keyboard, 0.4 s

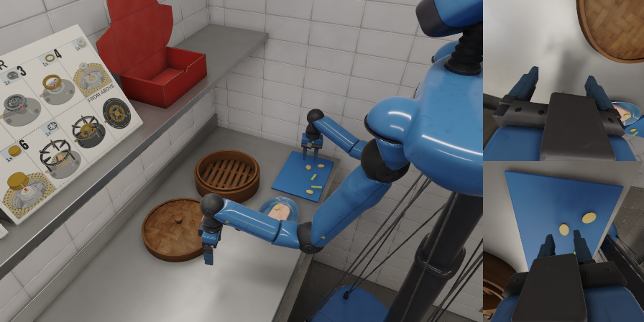R 317 1080 1323, 0 100 0, 99 0 -15, 39. L -106 1034 763, -5 100 1, 20 0 98, 94. Base. Camera 1155, 0 64 77, 100 1 0

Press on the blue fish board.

R> f15 s4
